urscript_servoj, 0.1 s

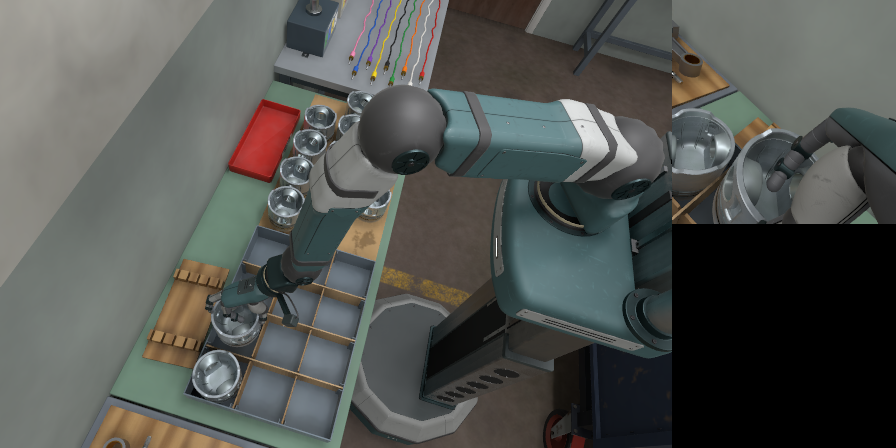R joints -24 72 99 -28 16, 552 245 166, -4 16 -99, 98 20 -1, 60, tips 15 7 125, 20 49 120, 4 115 123. Torso joints 959. Base. Camera 391 491 1069, 3 -51 -86, -96 -27 12
servoj([-0.4179, 1.2496, 1.7266, -0.4876, 0.2736])
rq_move(96)
set_thumb([0.015, 0.007, 0.125])
set_index([0.020, 0.049, 0.120])
set_middle([0.004, 0.115, 0.123])
set_torso([0.959])
set_base([0.000, 0.000, 0.0000])

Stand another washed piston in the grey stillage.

servoj([-0.4175, 1.2844, 1.7018, -0.5069, 0.2762])
rq_move(136)
set_thumb([0.015, 0.031, 0.122])
set_index([0.020, 0.049, 0.119])
set_middle([0.005, 0.092, 0.126])
set_base([0.000, 0.000, -0.0001])
